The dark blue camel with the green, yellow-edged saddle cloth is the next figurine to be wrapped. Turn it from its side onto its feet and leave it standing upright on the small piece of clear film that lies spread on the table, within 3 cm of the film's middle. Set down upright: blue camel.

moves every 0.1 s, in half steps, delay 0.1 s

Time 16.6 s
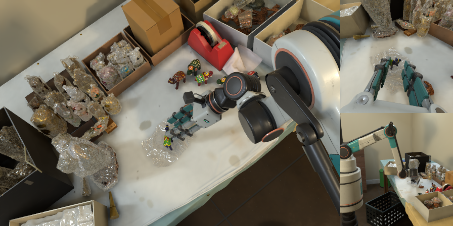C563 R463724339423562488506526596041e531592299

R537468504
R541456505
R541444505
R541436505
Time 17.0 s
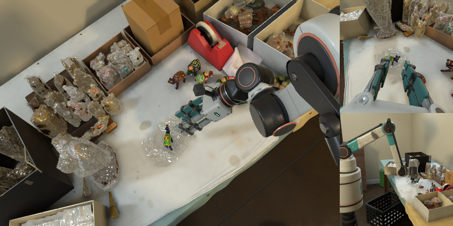C563 R471716340423562488506526596041e537586298

R538434505
R531446504
R520462501
R508480500
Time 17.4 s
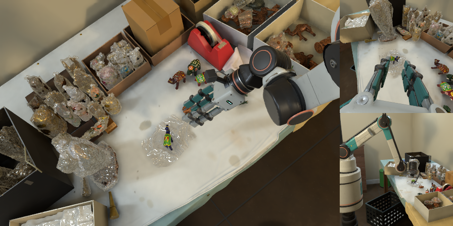C563 R478704341423562488506526596041e544574294

hold
hold
hold
hold
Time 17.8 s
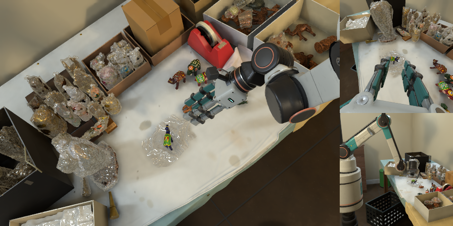C563 R479702342423562488506526596041e545573293

hold
hold
hold
hold
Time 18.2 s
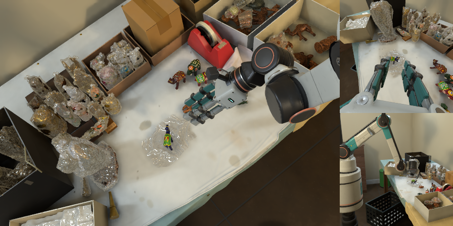C563 R479702342423562488506526596041e545573293

hold
hold
hold
hold
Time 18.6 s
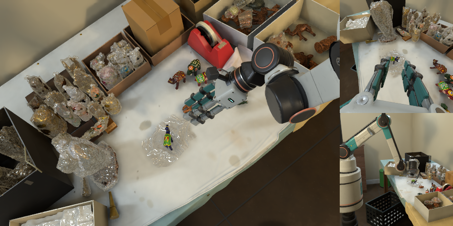C563 R479702342423562488506526596041e545573293

done
